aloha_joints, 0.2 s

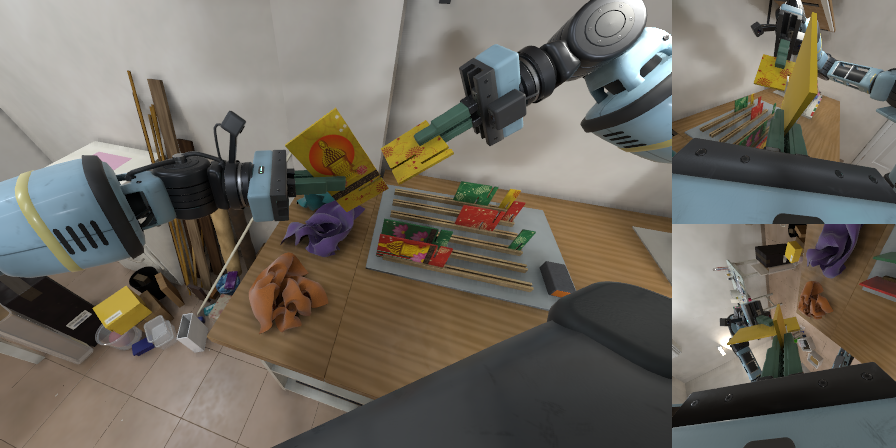R joints 97 74 -49 108 131 -71 46, 466 -270 325, 17 82 -55, -12 -54 -83, 3. L joints 118 21 -100 91 10 33 -102, 474 -133 280, -21 -98 -5, -98 21 1, 3. Torso joints 406. Base. Camera 189 -27 511, 64 -23 -73, -34 -94 0
[2.056, 0.368, -1.737, 1.587, 0.172, 0.576, -1.782, 0.03, 1.695, 1.297, -0.847, 1.891, 2.285, -1.242, 0.808, 0.03, 0.406, 0.000, 0.000, 0.000]

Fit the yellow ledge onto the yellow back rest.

[2.055, 0.368, -1.737, 1.587, 0.172, 0.576, -1.782, 0.00, 1.678, 1.280, -0.855, 1.910, 2.270, -1.206, 0.820, 0.00, 0.406, 0.000, 0.000, 0.000]
